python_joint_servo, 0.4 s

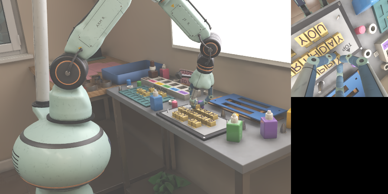R joints 23 28 105 26 52 -70, 417 -110 47, -4 34 -94, 89 45 12, 16, tips 0 -19 146, 8 4 142, -17 11 146. Torso joints 259. Base. Camera -303 -1029 471, 45 84 -31, 86 -50 -9
arm.servo_j([0.410, 0.496, 1.838, 0.458, 0.907, -1.224])
arm.gripper.move(0.016)
arm.move_thumb(0.000, -0.019, 0.146)
arm.move_index(0.008, 0.004, 0.142)
arm.move_middle(-0.017, 0.011, 0.146)
torso.move(0.259)
base.move(0.000, 0.000, 0.000)

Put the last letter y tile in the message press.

arm.servo_j([0.407, 0.496, 1.853, 0.455, 0.880, -1.217])
arm.gripper.move(0.001)
arm.move_thumb(0.000, -0.012, 0.143)
arm.move_middle(-0.010, 0.001, 0.141)
